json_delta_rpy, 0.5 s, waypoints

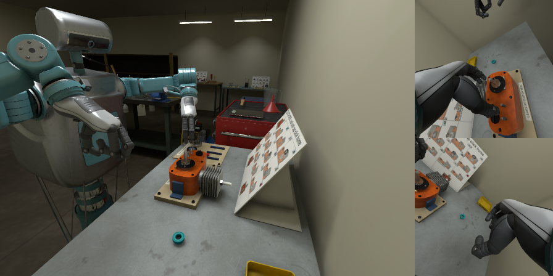R 475 -297 234, 0 0 -100, 100 -1 0, 28, tips 16 17 107, 16 76 108, 6 44 75. L 530 7 190, 0 0 -100, -49 87 0, 74, tips 15 -2 124, 24 -91 126, 6 -91 125. Base. Camera 777 -576 430, -26 89 -37, 96 29 3

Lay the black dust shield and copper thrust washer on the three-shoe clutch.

{"right": {"position": {"x": -0.3, "y": -0.1, "z": 0.2}, "rotation": {"roll": 0.1, "pitch": 0.0, "yaw": 0.0}, "grip": 0.28, "thumb": {"thumb_x": 0.0, "thumb_y": -0.1, "thumb_z": -0.1}, "index": {"index_x": 0.0, "index_y": 0.1, "index_z": -0.1}, "middle": {"middle_x": 0.0, "middle_y": -0.8, "middle_z": 0.0}}, "left": {"position": {"x": 15.3, "y": -51.7, "z": -20.2}, "rotation": {"roll": -0.2, "pitch": -0.2, "yaw": -12.7}, "thumb": {"thumb_x": 0.0, "thumb_y": -0.5, "thumb_z": 0.0}, "index": {"index_x": 0.0, "index_y": 0.2, "index_z": 0.0}, "middle": {"middle_x": 0.0, "middle_y": -0.2, "middle_z": 0.0}}, "base": {"forward": 0.0, "left": 0.1, "turn_left": 0.0}}
